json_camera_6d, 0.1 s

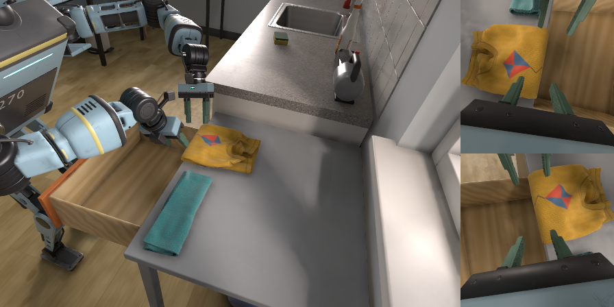R -166 -33 882, 28 41 87, 94 8 -34, 52. L -114 -115 970, 0 98 21, -94 -7 34, 52. Base. Camera 1437, 8 -74 -67
{"right": {"position": [-0.166, -0.033, 0.882], "rotation": [0.206, -0.908, 0.366, 0.937, 0.076, -0.340], "gripper": 0.052}, "left": {"position": [-0.114, -0.115, 0.970], "rotation": [-0.346, 0.199, -0.917, -0.938, -0.072, 0.338], "gripper": 0.052}, "base": [0.000, 0.000, 0.000]}

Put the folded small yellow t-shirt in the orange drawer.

{"right": {"position": [-0.144, -0.031, 0.880], "rotation": [0.190, -0.912, 0.363, 0.931, 0.050, -0.362], "gripper": 0.052}, "left": {"position": [-0.107, -0.109, 0.970], "rotation": [-0.361, 0.180, -0.915, -0.933, -0.054, 0.357], "gripper": 0.052}, "base": [0.000, 0.000, 0.000]}
